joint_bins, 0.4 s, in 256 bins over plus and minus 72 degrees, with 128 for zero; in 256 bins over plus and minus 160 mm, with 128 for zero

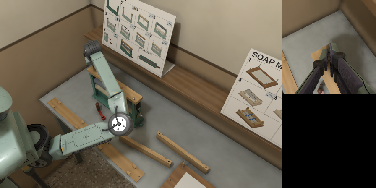R joints 26 101 -61 106 -77 79 11, 639 335 1052, 14 56 -82, 97 -25 0, 3. Torso joints 595. Base. Camera 340 -640 1911, 34 57 -75, 84 -54 -2

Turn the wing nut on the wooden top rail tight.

128 128 128 128 128 128 128 36 128 128 128 128
